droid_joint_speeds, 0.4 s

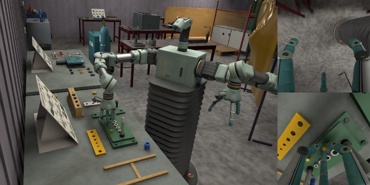R joints 90 35 -100 94 -121 95 46, 531 -180 60, 2 -1 -100, -97 26 -2, 9, tips 0 -11 147, 13 8 146, -10 6 146. L joints 122 86 -98 132 -122 135 -92, 290 403 228, 0 0 -100, 0 -100 0, 142, tips 0 82 147, 71 -41 147, -71 -41 147. Torso joints 381. Base. Camera 1349 572 753, -76 -51 -41, -58 81 7

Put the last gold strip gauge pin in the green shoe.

[-0.02, -0.01, 0.00, -0.01, -0.01, -0.02, 0.01, 1.00, 0.000, 0.000, 0.000, 0.000, 0.000, 0.000, 0.000, 0.000, 0.000, 0.00, 0.00, 0.00, 0.00, 0.00, 0.00, 0.00, 0.00, 0.000, 0.000, 0.000, 0.000, 0.000, 0.000, 0.000, 0.000, 0.000, 0.000, 0.000, 0.000, 0.000]
